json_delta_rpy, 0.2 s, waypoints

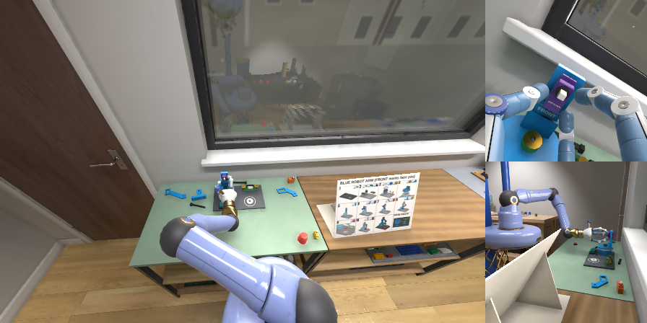R 634 187 945, 100 7 2, 7 -100 2, 30, tips 0 -31 147, 16 10 146, -16 10 147. Base. Camera 24 145 1623, 74 -6 -66, -8 -100 0

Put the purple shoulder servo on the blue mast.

{"arm": {"position": {"x": -10.5, "y": 8.6, "z": 4.2}, "rotation": {"roll": 0.0, "pitch": -0.1, "yaw": 0.0}, "thumb": {"thumb_x": 0.0, "thumb_y": -0.1, "thumb_z": -0.1}, "index": {"index_x": 0.6, "index_y": 0.7, "index_z": 0.2}, "middle": {"middle_x": 0.3, "middle_y": 0.4, "middle_z": -0.1}}}
